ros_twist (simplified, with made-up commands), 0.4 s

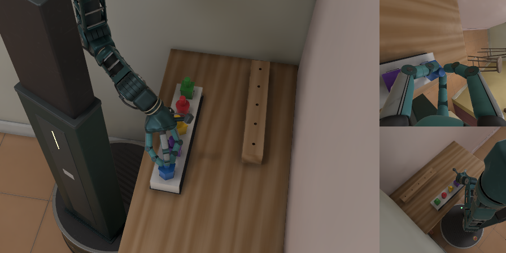R -51 -326 910, -48 -53 -70, -88 34 35, 14, tips 0 -18 151, 10 6 149, -15 9 152. Base. Camera -651 -833 2247, 46 32 -83, 58 -81 0

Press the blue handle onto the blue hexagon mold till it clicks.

twist: {linear: {x: 0.002, y: 0.003, z: -0.034}, angular: {x: 0.01, y: -0.01, z: 0.00}}
gripper: {position: 0.000}
thumb: {thumb_x: 0.000, thumb_y: 0.007, thumb_z: -0.002}
index: {index_x: -0.009, index_y: -0.006, index_z: -0.007}
middle: {middle_x: 0.019, middle_y: 0.002, middle_z: -0.009}
cmd_vel: {linear: {x: 0.000, y: 0.000}, angular: {z: 0.000}}
